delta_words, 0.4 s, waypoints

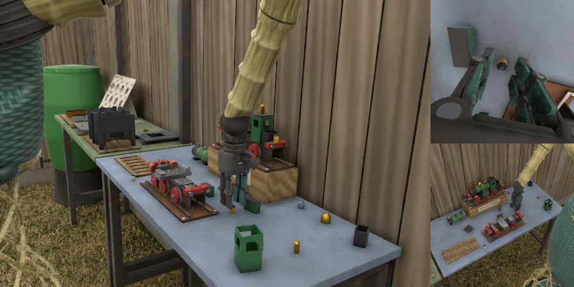R 60 439 1023, 0 100 0, -86 0 -51, 32. Base. Camera 484, 0 26 97, 100 -2 0

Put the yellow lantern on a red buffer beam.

R down 21 away 1 tipaway 0 B500500500
